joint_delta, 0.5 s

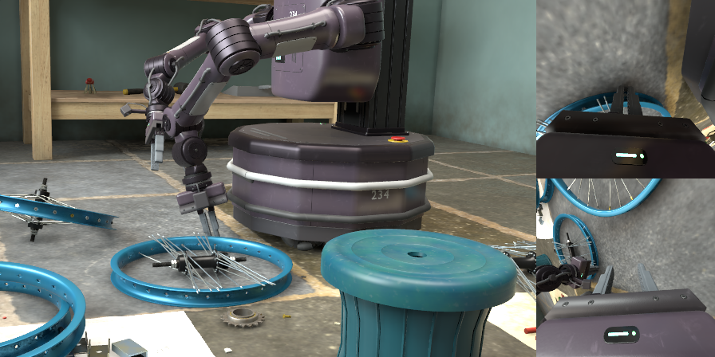R joints 72 78 -96 119 -44 5 -49, 404 -200 163, 16 52 -84, -3 -85 -53, 42. L joints 80 5 -124 86 -68 4 -120, 337 68 25, -23 22 -95, -89 34 30, 7. Torso joints 26. Camera 858 1514 456, -41 -90 -18, -91 41 4

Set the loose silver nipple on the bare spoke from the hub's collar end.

L508537493588543385558498
